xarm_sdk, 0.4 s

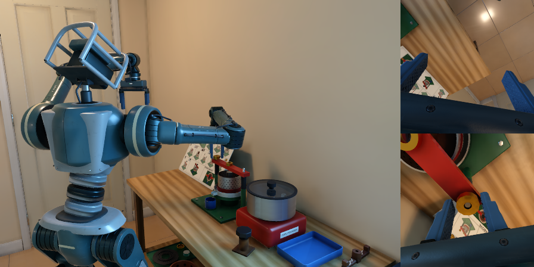R 484 -367 215, 0 1 -100, -35 94 1, 39. L 352 -15 462, 0 0 -100, 0 100 0, 110. Base. Camera -901 -686 640, 94 27 -22, 27 -96 -2
right.set_servo_cartesian([483.7, -367.1, 214.5, 179.7, 0.2, -159.7])
right.set_gripper_position(302)
left.set_servo_cartesian([352.2, -14.6, 461.9, 180.0, 0.0, 180.0])
left.set_gripper_position(850)
base.move(0.0, 0.0, 0.0)

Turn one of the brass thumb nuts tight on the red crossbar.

right.set_servo_cartesian([483.7, -366.6, 214.5, 179.7, 0.2, -108.6])
left.set_servo_cartesian([352.3, -14.6, 462.0, 180.0, 0.0, 180.0])
